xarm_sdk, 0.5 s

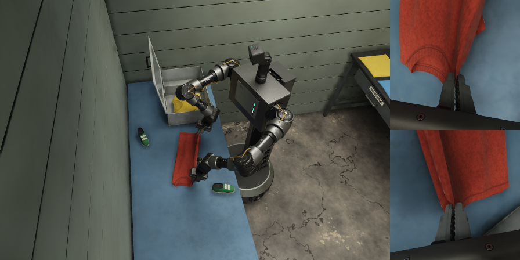R 374 -161 51, 27 -21 -94, 74 -58 34, 3. L 605 144 44, 27 -21 -94, -74 58 -34, 4. Base. Camera 1061 915 1772, -31 -52 -80, -86 51 0
right.set_servo_cartesian([374.1, -161.5, 50.8, 159.9, 0.0, 51.9])
right.set_gripper_position(26)
left.set_servo_cartesian([604.8, 144.0, 43.7, -159.9, 0.1, -127.9])
left.set_gripper_position(31)
base.move(0.0, 0.0, 0.0)

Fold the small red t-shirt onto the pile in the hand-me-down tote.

right.set_servo_cartesian([397.4, -180.7, 77.6, 159.9, 0.0, 52.1])
right.set_gripper_position(27)
left.set_servo_cartesian([619.4, 131.1, 63.3, -159.8, 0.1, -127.9])
left.set_gripper_position(20)
